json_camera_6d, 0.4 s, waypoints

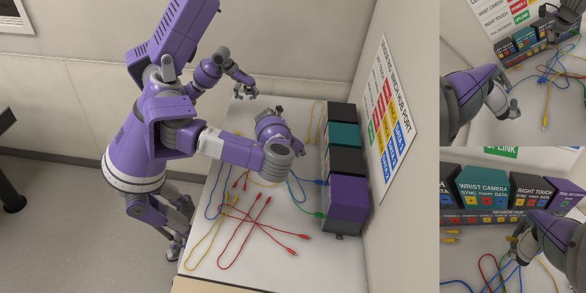R 300 26 1340, 20 45 87, 77 47 -42, 0, tips 17 37 105, 19 56 108, 7 45 63, -10 43 55. L 118 -207 1474, 6 83 56, -98 -4 17, 14, tips 17 -26 107, 17 -68 108, 6 -43 74, -10 -40 66. Base. Camera 1041, -3 -72 -69
{"right": {"position": [0.300, 0.026, 1.340], "rotation": [0.600, -0.759, 0.251, 0.774, 0.474, -0.419], "gripper": 0.000, "thumb": [0.017, 0.037, 0.105], "index": [0.019, 0.056, 0.108], "middle": [0.007, 0.045, 0.063], "ring": [-0.010, 0.043, 0.055]}, "left": {"position": [0.118, -0.207, 1.474], "rotation": [-0.167, 0.560, -0.811, -0.984, -0.041, 0.175], "gripper": 0.014, "thumb": [0.017, -0.026, 0.107], "index": [0.017, -0.068, 0.108], "middle": [0.006, -0.043, 0.074], "ring": [-0.010, -0.040, 0.066]}, "base": [0.000, 0.000, 0.000]}

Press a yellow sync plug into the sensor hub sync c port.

{"right": {"position": [0.312, 0.042, 1.327], "rotation": [0.862, -0.505, -0.034, 0.385, 0.699, -0.603], "gripper": 0.001, "thumb": [0.021, 0.058, 0.091], "index": [0.024, 0.035, 0.091], "middle": [0.007, 0.045, 0.063], "ring": [-0.010, 0.042, 0.056]}, "left": {"position": [0.118, -0.207, 1.474], "rotation": [-0.165, 0.560, -0.812, -0.985, -0.046, 0.169], "gripper": 0.014, "thumb": [0.017, -0.026, 0.106], "index": [0.017, -0.068, 0.108], "middle": [0.006, -0.044, 0.074], "ring": [-0.010, -0.040, 0.065]}, "base": [0.000, 0.000, 0.000]}
